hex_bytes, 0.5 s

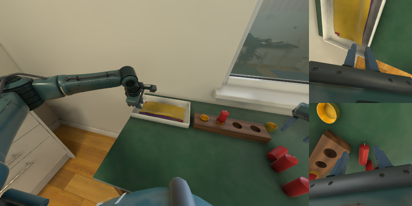R 585 387 280, -16 98 -9, 65 4 -76, 60. L -74 372 454, 11 93 36, -25 38 -89, 21. Base. Camera 481, 0 62 78, 100 0 0

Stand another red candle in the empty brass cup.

77285985488058CA047E5800800800800800800CE5800800800
